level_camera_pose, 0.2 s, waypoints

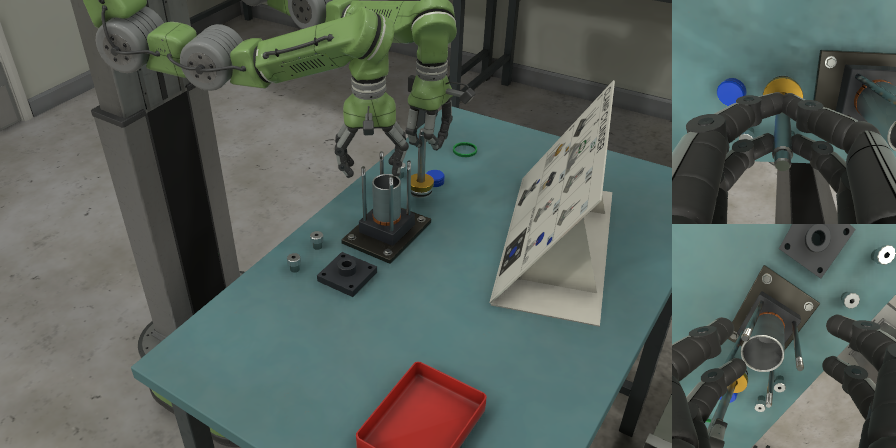R 27 733 1135, 0 100 -1, -100 0 3, 69, tips 18 -45 147, 18 40 147, -18 40 147, -18 -40 146. L 151 775 1278, 0 100 0, -58 0 -82, 0, tips 18 4 145, 18 -6 145, -18 -13 146, -18 12 145. Base. Camera 935, -3 61 79, 100 5 0
R507683534500600499400500503069t500500500i500500500m500500500r500500500 L538694569500600500442500418000t500500500i500500500m500500500r500500500 B500500500

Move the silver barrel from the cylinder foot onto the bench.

R513686543500600500401500488071t500501500i500503500m500504500r500497500 L538697570500600500442500418000t501477484i500534476m500536478r500464478
